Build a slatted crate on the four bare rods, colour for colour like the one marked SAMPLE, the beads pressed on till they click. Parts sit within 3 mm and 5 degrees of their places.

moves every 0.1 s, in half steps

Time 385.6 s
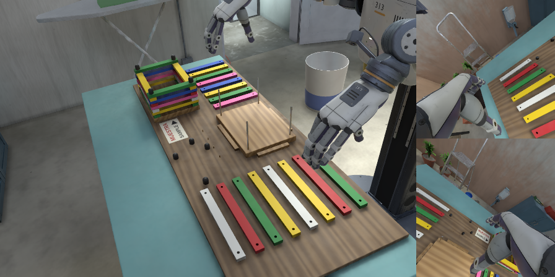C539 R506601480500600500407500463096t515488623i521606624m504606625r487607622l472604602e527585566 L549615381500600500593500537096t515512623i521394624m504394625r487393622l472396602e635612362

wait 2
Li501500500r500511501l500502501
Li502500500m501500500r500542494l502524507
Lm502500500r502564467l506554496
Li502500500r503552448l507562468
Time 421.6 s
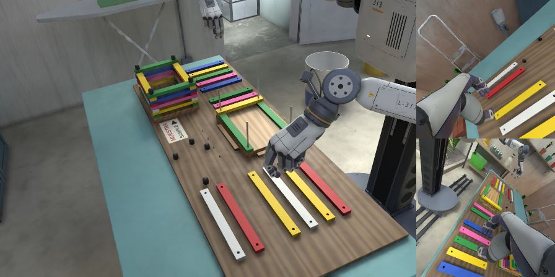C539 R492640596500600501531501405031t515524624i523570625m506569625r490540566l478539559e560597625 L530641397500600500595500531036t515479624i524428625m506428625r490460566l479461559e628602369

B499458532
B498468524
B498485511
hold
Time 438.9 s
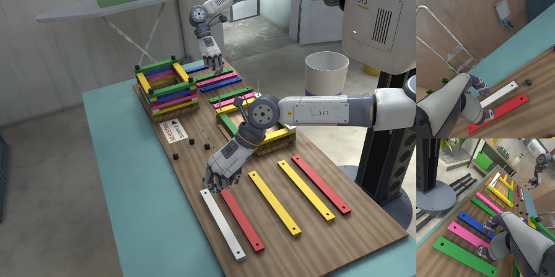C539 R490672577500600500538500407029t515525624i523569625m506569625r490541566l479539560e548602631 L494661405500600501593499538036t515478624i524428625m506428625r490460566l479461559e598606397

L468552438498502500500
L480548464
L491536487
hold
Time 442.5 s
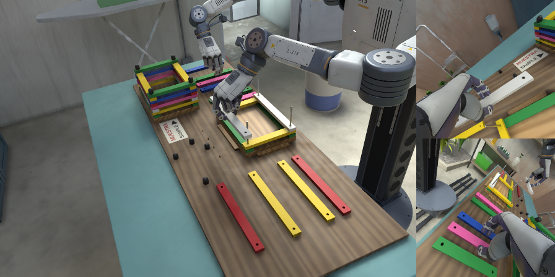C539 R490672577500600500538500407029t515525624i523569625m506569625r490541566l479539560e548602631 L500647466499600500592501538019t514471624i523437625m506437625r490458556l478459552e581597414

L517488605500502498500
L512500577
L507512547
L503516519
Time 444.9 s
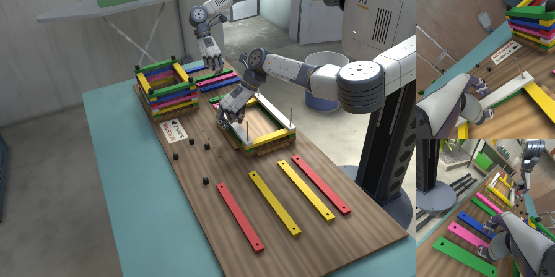C539 R490672577500600500538500407029t515525624i523569625m506569625r490541566l479539560e548602631 L502671483500600501593500537036t515479624i523428625m506428625r490460560l478461555e576610425

R500510500 L500490498l500500503
R500528500 L501476496t500499500r500500504l500500502
R502544500 L509454490r500500502l500500502
R504548501500502500500 L520432478r500500502
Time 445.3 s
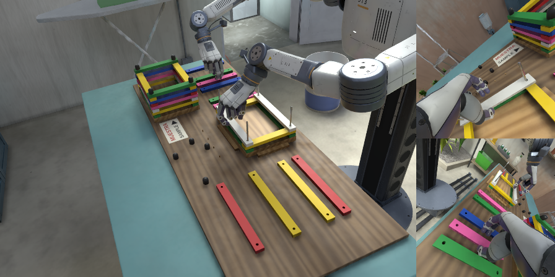C539 R490677577500600500538500407029t515525624i523569625m506569625r490541566l479539560e547603630 L503666482500600501593500538035t515478624i523428625m506428625r490460564l478461557e576608423

R504538501 L534420463l500500502e523452450
R502520500 L545418452e531450442
R500508500t500505500i500496500m500495500 L554422441l501500501e541456436
R498506500 L557426436e551460430
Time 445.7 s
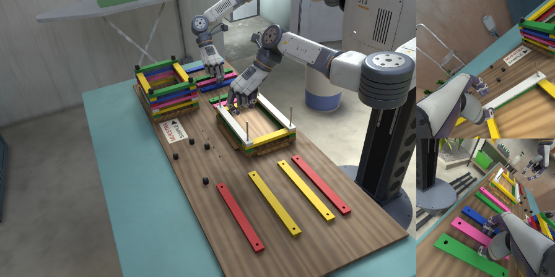C539 R490681577500600499537500407025t515527625i523568625m506567625r490541566l479539560e546604630 L513648472499600501593500538035t515478624i523428625m506428625r490460566l479461559e582599412

R496506499t500505500 L561446431e562468427
Rt499500500i500496500m500501500 L567472424e570484425
L571502421e578500427
Rt500505499i500499500m500498500 L571526421e581510432
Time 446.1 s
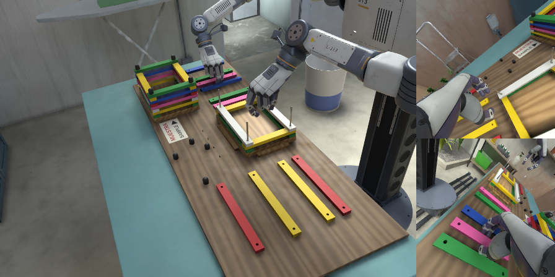C539 R490681577500600499537499407022t515527625i524564625m506565625r490541566l479539560e546604629 L526644457499600502593500537035t515478624i523428625m506428625r490460566l479460559e596595398

R500496498t501513497i500498499m500495499r500500497l500500498 L571544423499500498500
R501478496t502521494i499494498m500492498l501500497 L567548424
R506458477t502520493i499492497m500491496r500500497 L566550426
R515442448t502519494i499490497m499489496r500500497l501501497 L569550424
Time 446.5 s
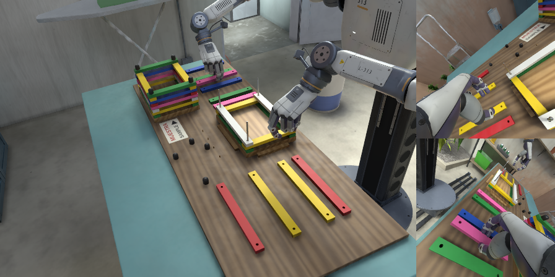C539 R490678576500600500537500407019t515531624i524565625m507565625r490540563l479539557e547604630 L538652444500600501593500537035t515478624i523428625m506428625r490460566l479460559e613600386

R527438418r500500497 L570550425e605518460
R531442403r500500497l500500498 L569552424498500500500e608510465
R532448397r500500497l500500498 L566552428
R533448395 L560552433
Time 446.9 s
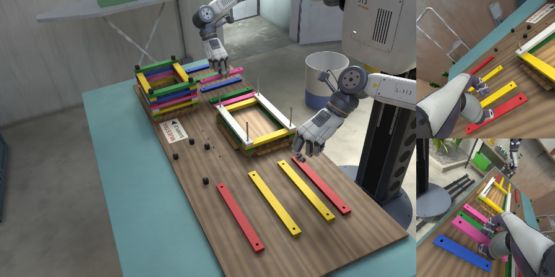C539 R497665555500600500537500407018t516530624i524564625m506564625r490540560l479540554e545603629 L553663427500600500593500537035t515478624i523428625m506428625r490460566l479460559e635603380

R532448397r500501497l500501498 L546550450
R533446395 L528548470
R532450397 L511536488
R530450396r500501498l500501498e455502456
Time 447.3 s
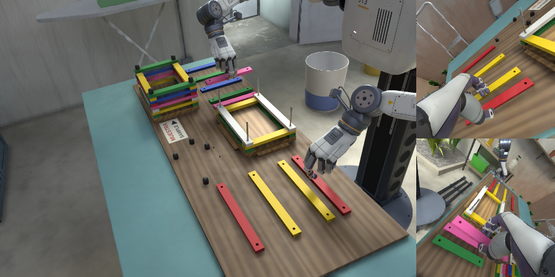C539 R504655535500600500537501407018t516530624i524564625m506564625r490541557l479541552e539605623 L559672422500600500593500537035t515478624i523428625m506428625r490460566l479460559e645606379

R532450399 L498504500
R531450401
R527464416
R519488441
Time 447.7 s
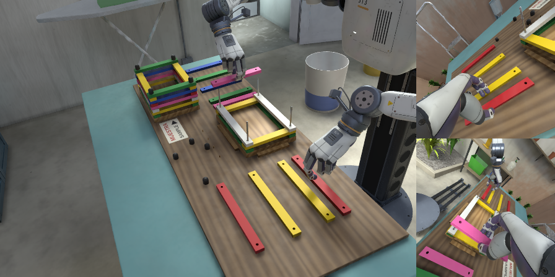C539 R509647518500600500537501407018t516530624i524564625m506564625r490542556l478542551e530605613 L559672422500600500593500537035t515478624i523428625m506428625r490460566l479460559e645607379

R510504469
R505508489
hold
hold
hold
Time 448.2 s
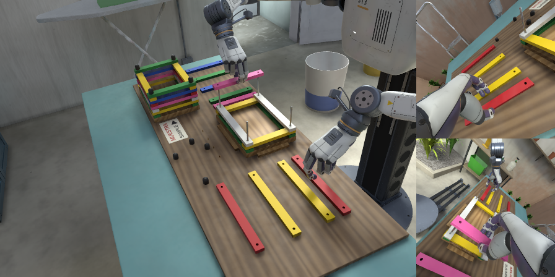C539 R510647514500600500537500407018t516530624i524564625m506564625r490542556l478542551e528606610 L558672422500600500593500537035t515478624i523428625m506428625r490460566l479460559e645607379

R500502500498498501500
R500502500497496503500
R501502502499494504500
R502504500499496504500
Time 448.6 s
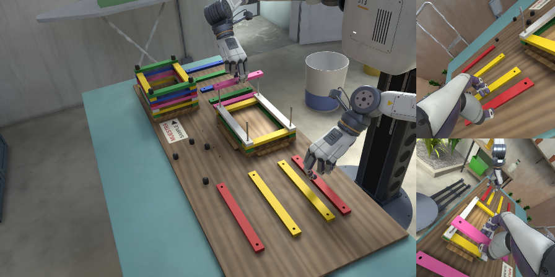C539 R510648514498600499540500408018t516530624i524564625m506564625r490542556l478542551e529606611 L558672422500600500593500537035t515478624i523428625m506428625r490460566l479460559e645607379

R502512500499498504500
R500520500
R500530500
R500540500
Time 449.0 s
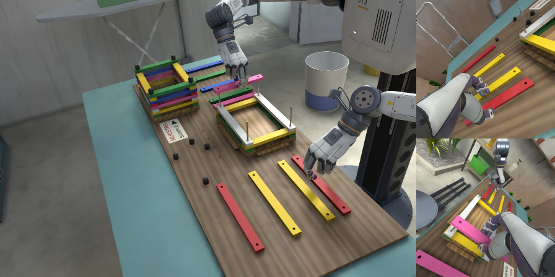C539 R511652514497600499540500408018t516530624i524564625m506564625r490542556l478542551e529607611 L558672422500600500593500537035t515478624i523428625m506428625r490460566l479460559e645607379

R500558500
R500572500
R500566500
R500552500t500514496i499493498m500492497r499501500
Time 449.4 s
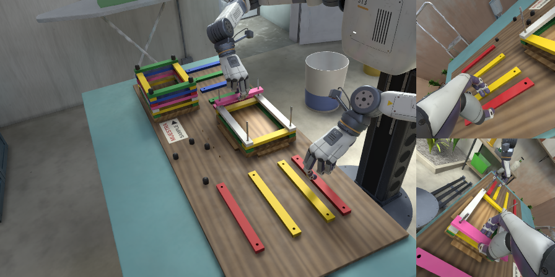C539 R510665514497600499540500408018t516530624i524564625m506564625r490542556l478542551e530611611 L558672422500600500593500537035t515478624i523428625m506428625r490460566l479460559e645607379

R500528500t500505499i499498499m500497499r500501500
R500512500t500499500i500501500m500501500r500499500
R500502500t500497500i500503500m500503500r500499500
Rt500496500i501505500m500505500e498490500
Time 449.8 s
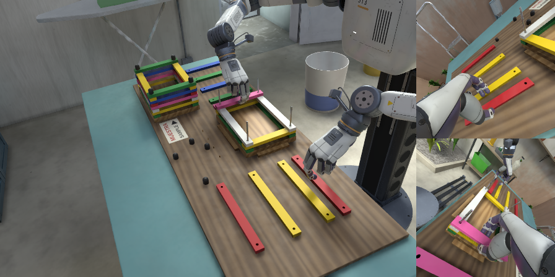C539 R511667514496600499540500408023t515527625i524566625m506566625r490542556l478542551e530612611 L559672422500600500593500537035t515478624i523428625m506428625r490460566l479460559e645607379

Rt500493500i500508501m500507500r500500503l500499504
Ri500504501m500505500r500499504l500499503
Rt500497500r500499507l501498506
R500492500i500499500l500499503
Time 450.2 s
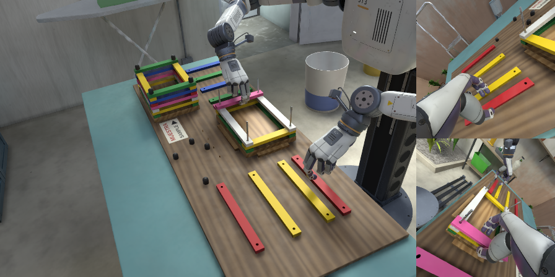C539 R511667514496600499540500408035t515522625i524572626m506572625r490540562l479540556e529611611 L558672422500600500593500537035t515478624i523428625m506428625r490460566l479460559e645607379

R500478500r500500503l500500503
R497462512r500500502l500500502
R497452530500500498500r500500502
R493466554501502496500
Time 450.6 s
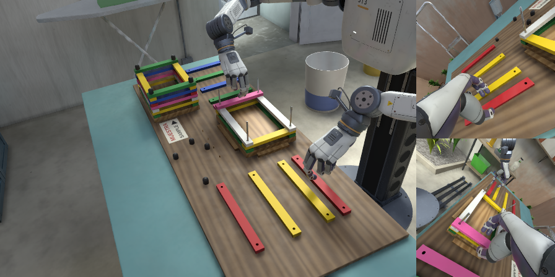C539 R510660518497600499540500408034t515522625i524571626m506572625r490540565l478539558e531609613 L558672422500600500593500537035t515478624i523428625m506428625r490460566l479460559e645607379

R487500575r500500502l500500501
R486532581501504496500
R489552569501504496500
R492554548
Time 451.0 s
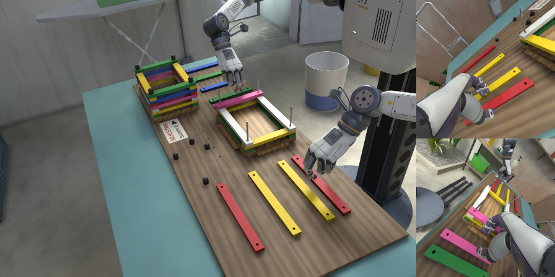C539 R508666532499600499538499407034t515522625i524571626m506572625r490540566l478540559e537607621 L558672422500600500593500537035t515478624i523428625m506428625r490460566l479460559e645607379

R496548526502500499500
R498532510
hold
R500504500
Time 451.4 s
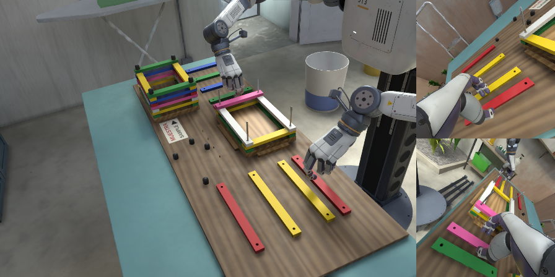C539 R507672534500600500538500407034t515522625i524571626m506572625r490540566l478540559e539608622 L558672422500600500593500537035t515478624i523428625m506428625r490460566l479460559e645607379

hold
hold
R500510500
R500524500
R502538500
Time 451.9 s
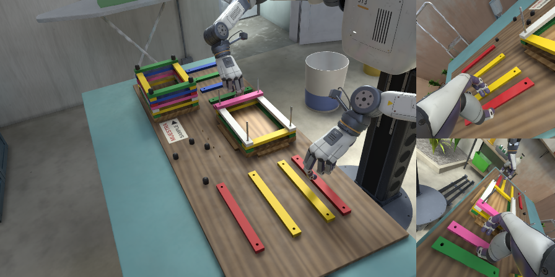C539 R507675534500600500538500407034t515522625i524571626m506572625r490540566l478540559e538609622 L559672422500600500593500537035t515478624i523428625m506428625r490460566l479460559e645607379

R502542500
R502536500
R502528500t500506500i500494500m500495500
R500516500
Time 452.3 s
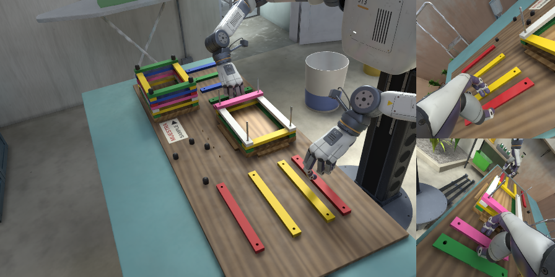C539 R508681534500600500538500407029t515524625i524568626m506569625r490540566l478540559e538611621 L558672422500600500593500537035t515478624i523428625m506428625r490460566l479460559e645607379

R498506500i500494500m500495500
Rt499506500i500495500m500495500
Rt499506500m500495500
Rt500505498i499497499m500498499
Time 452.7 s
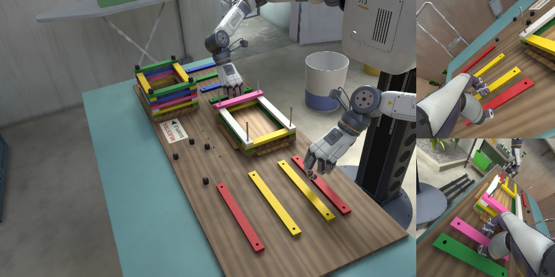C539 R508681534500600500538500407022t516527625i524564626m506564625r490540566l478540559e538611621 L559672422500600500593500537035t515478624i523428625m506428625r490460566l479460559e645607379

R500502500t500513496i499493498m500496498r500500498l501500499
R500486498t500516495i499492497m500495497r500500497l501501497
R501462496t502520494i499490497m500492497
R502430490r500500497
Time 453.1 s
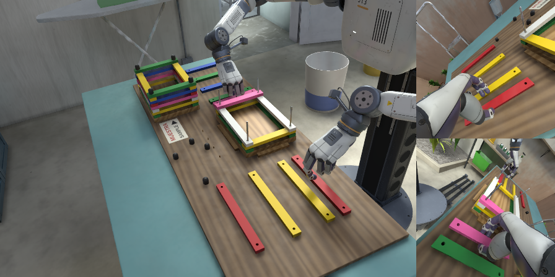C539 R508677534500600500538500407019t515529624i524563625m506564625r490540563l479540556e538611621 L558672422500600500593500537035t515478624i523428625m506428625r490460566l479460559e645607379

R504406483i498490497m499491497r500500497l500500498e497472503
R509390473l500500498e492470498
R510386468r500500497l500500498
R512392462
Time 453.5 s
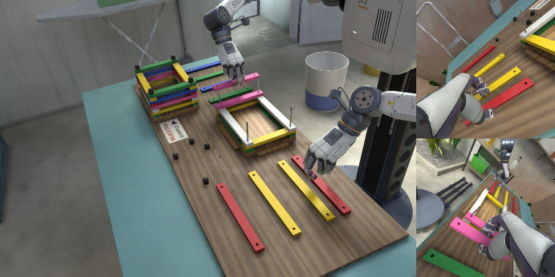C539 R509656529499600500538500407019t515529624i524563625m506563625r490540560l479541554e537605621 L558672422500600500593500537035t515478624i523428625m506428625r490460566l479460559e645607379

R515404450m500492497r500501497l500501498
R525438426
R531472401
R535496387r499501498l500501498e445508422
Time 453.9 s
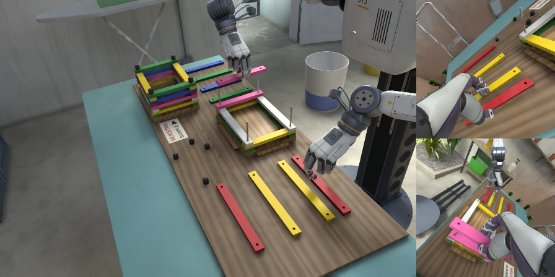C539 R513645516500600500538500407019t515529624i524563625m506563625r490541558l478541552e530605613 L559672422500600500593500537035t515478624i523428625m506428625r490460566l479460559e645607379

R538500384
R538498384
R537496386r500502499
R537498386
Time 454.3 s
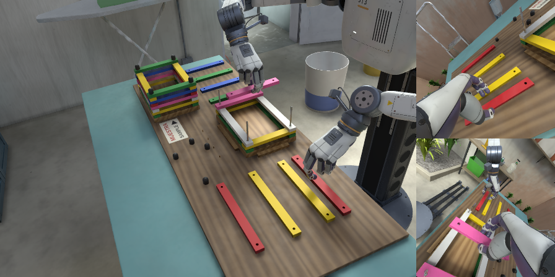C539 R521645493500600500538500407019t515529624i524563625m506563625r490542556l478542551e520607594 L559672422500600500593500537035t515478624i523428625m506428625r490460566l479460559e645607379

R537498386e468502399
R536498389e474494399
R532498399
R525510426
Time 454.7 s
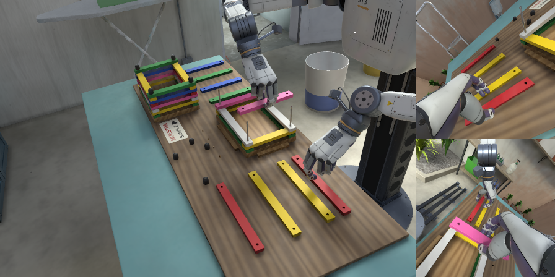C539 R529644469500600501538501407019t515529624i524563625m506563625r490543556l478542551e514607573 L559672422500600500593500537035t515478624i523428625m506428625r490460566l479460559e645607379

R515518456
R506518483
R501508496
hold
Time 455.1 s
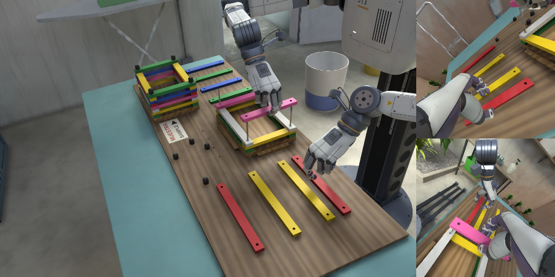C539 R530647465500600500538500407019t515529624i524563625m506563625r490543556l478542551e514608568 L558672422500600500593500537035t515478624i523428625m506428625r490460566l479460559e645607379

hold
hold
R500504500498502500500
R502508499498504500500
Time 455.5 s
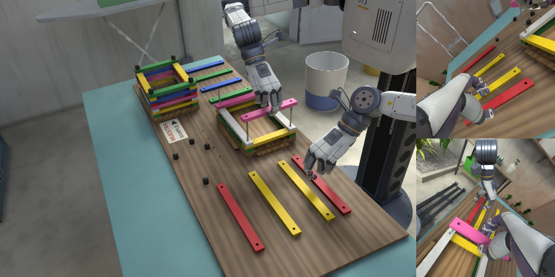C539 R530648465500600499537499407019t515529624i524563625m506563625r490543556l478542551e514608568 L558672422500600500593500537035t515478624i523428625m506428625r490460566l479460559e645607379

R502514499
R502520499
R500530500
R500542500
